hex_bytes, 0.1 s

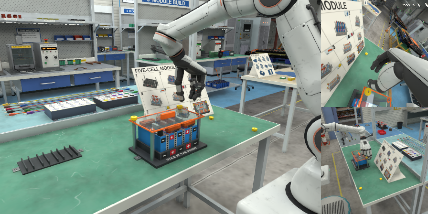R 123 267 1021, 1 100 0, 83 -1 56, 38, tips 21 36 177, 34 96 178, 9 96 178, -14 58 93, -30 55 84. Base. Camera 438, 0 30 95, 100 -1 0

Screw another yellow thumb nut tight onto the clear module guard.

84C91485A8067FC7D5B79800800800800800800800800800800800800800800800800800800
